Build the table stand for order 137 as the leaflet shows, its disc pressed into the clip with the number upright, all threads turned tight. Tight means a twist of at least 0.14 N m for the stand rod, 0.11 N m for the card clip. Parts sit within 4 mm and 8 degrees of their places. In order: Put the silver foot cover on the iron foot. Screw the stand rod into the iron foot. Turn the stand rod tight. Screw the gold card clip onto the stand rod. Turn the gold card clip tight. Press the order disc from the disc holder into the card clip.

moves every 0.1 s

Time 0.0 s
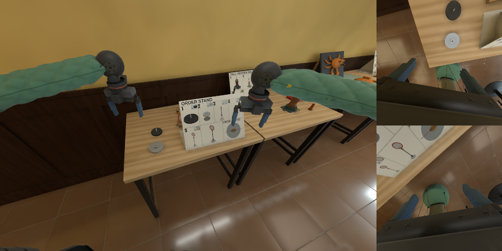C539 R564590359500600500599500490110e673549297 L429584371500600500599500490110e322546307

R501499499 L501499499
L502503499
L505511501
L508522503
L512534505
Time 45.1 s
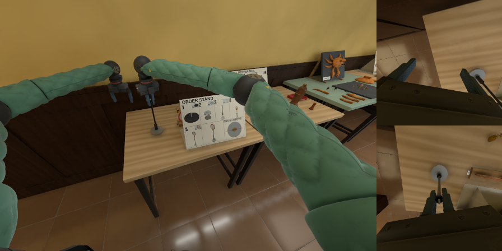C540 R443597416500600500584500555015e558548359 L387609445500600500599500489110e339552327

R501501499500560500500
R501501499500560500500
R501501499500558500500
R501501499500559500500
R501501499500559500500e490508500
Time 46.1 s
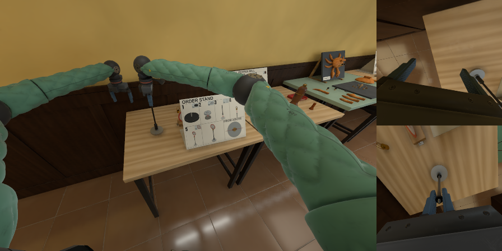C540 R443597416500600500507500400015e557548359 L387608446500600500599500489110e339552327

R501501499500559500500e490510500
R501500498500560500500
R501500498500559500500
R501500498500560500500
R501500498500560500500
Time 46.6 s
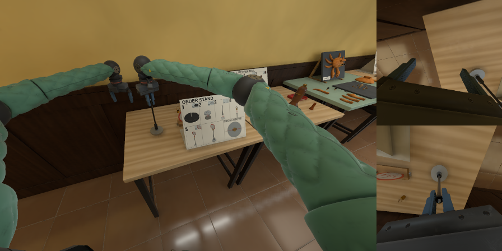C540 R443597416500600500423500436015e558549359 L387609445500600500599500489110e339552327

R501500498500559501500
R501500498500558501500
R501500499500560500500
R501500499500560500500
R501500498500558500500
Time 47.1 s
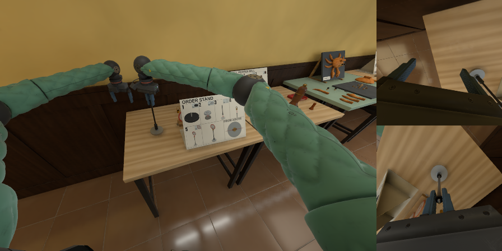C540 R443597416500600500410500544015e558548359 L387608445500600500599500489110e339552327

R501500498500559501500e490509501
R501500498500559501500
R501500498500558501500
R501500498500560500500
R500500499500555500514
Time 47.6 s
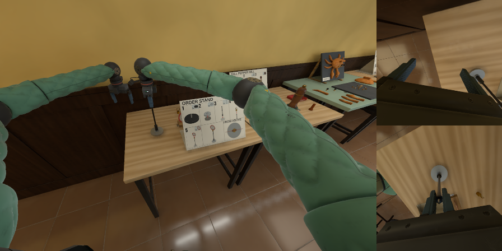C540 R443599416500600500493500600015e558551359 L387610445500600500599500489110e339553327

R500500499500536500500
hold
hold
hold
hold
R502498498500479500500
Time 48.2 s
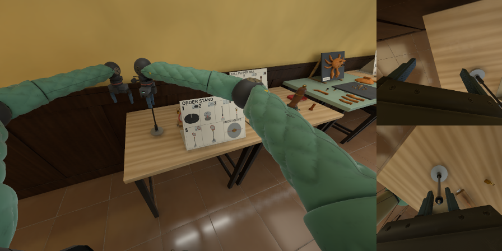C540 R443599416500600500514500599029e558551359 L387610445500600500599500489110e339553327

R502498498500457500500
R502498498500445500500
R501498499500445500500
R501498499500445500500
R501498499500446500500
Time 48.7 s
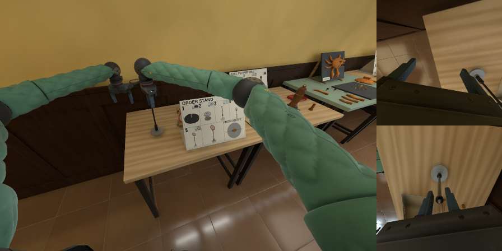C540 R444599416500600500433500574029e558551359 L387610445500600500599500489110e339553327

R501498498501445500500
R501498498501444500500
R501498499500445500500
R501498499500445500500
R501498499500446500500
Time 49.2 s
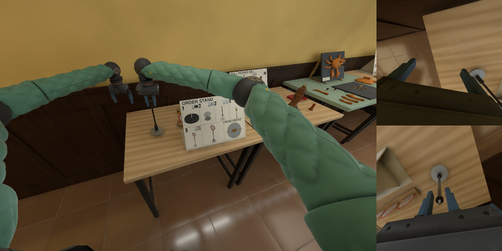C540 R444599416500600500401500487029e558550359 L387610445500600500599500489110e339553327

R501498498500445500500
R501498498500444500500
R501499498500449500500
R501499499500466500500
hold
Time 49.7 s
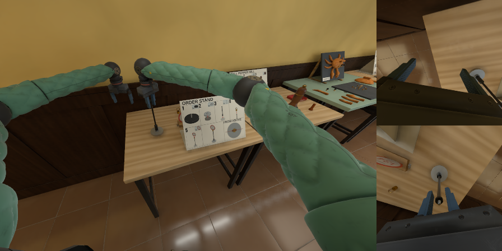C540 R444599416500600500446500416029e558550359 L387610445500600500599500489110e339553327

R501498499
R501498498500500500471
hold
hold
R501498499
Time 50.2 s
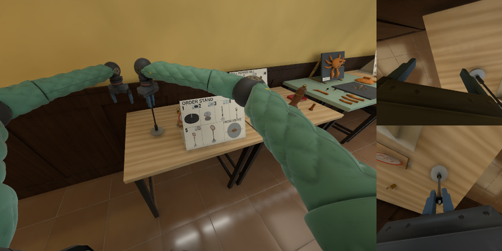C540 R444599415500600500448500415015e558550359 L387610445500600500599500489110e339553327

hold
hold
R501498499501504500500
R501499499501521500500
R501500499501539500500
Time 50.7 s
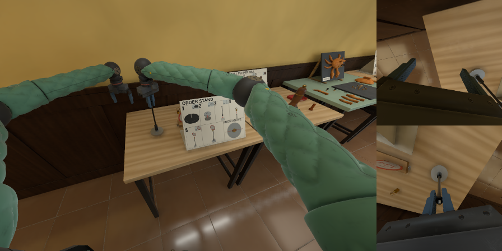C540 R444599416500600500433500426015e558550359 L387610445500600500599500489110e339553327

R501501499500549500500
R501502499500552500500
R501503499500552500500e491511500 Le506504508
R501503499500552500500
R501503499500551500500
